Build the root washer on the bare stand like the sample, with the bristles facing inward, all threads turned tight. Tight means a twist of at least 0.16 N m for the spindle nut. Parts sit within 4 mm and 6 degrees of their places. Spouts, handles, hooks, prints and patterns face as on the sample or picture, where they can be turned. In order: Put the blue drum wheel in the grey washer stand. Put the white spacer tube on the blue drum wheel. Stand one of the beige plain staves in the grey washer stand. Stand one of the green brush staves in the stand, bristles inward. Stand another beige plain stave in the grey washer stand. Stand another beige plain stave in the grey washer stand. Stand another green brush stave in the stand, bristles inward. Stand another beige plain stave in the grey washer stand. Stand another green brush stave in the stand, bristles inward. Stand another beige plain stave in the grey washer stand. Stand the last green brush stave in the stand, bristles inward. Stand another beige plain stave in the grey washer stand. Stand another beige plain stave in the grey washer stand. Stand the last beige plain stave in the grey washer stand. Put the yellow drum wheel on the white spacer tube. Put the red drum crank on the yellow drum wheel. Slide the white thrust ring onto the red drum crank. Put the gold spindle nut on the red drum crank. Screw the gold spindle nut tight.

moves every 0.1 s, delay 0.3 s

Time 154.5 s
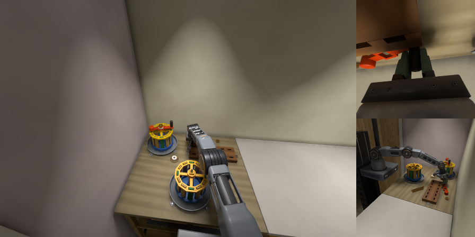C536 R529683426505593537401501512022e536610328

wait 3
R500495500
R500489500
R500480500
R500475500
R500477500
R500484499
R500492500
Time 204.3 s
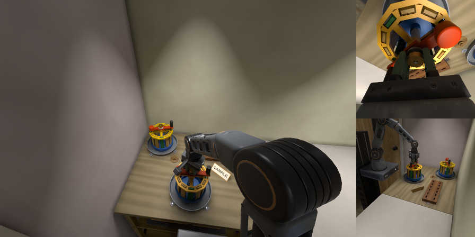C536 R518644339501600500425500566031e538543274

R500500500500558500500
R500500500500558500500
R500500500500557500500
R500500500500555500500
R500500500500550500500
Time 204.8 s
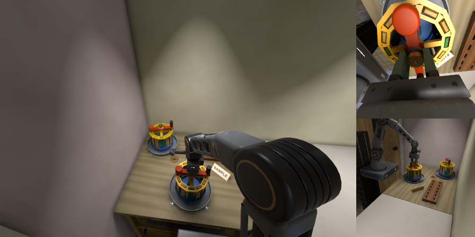C536 R518644339500600500520500598031e538543274

R500500500500532500500
hold
hold
hold
R500500500500500500511
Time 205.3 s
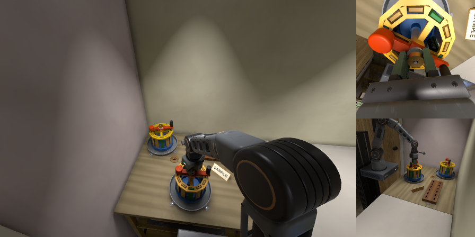C536 R518644339500600500584500555031e538543274

hold
hold
hold
hold
hold
R500500500500490500500
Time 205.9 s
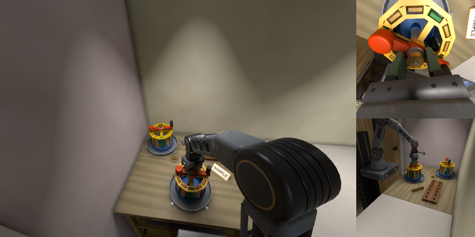C536 R518644339500600500584500555042e538543274

R500500500500473500500
R500500500500458500500
R500500500500448500500
R500500500500444500500
R500500500500442500500
R500500500500442500500
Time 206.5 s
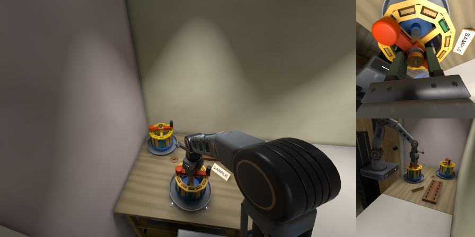C536 R518644339500600500553500585042e538543274

R500500500500443500500
R500500500500443500500
R501500500500442500500
R501500500499442500500
R500500500499443500500
